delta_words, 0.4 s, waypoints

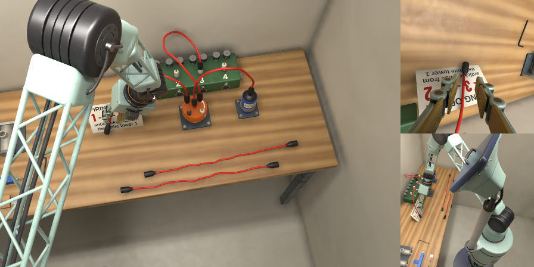R -306 1324 592, -48 88 7, -88 -47 -10, 38. Base. Camera 1438, 0 93 37, 100 0 0

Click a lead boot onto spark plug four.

R left 17 down 35 near 18 tipnear 1 cw 12 tipleft 6 B500500500
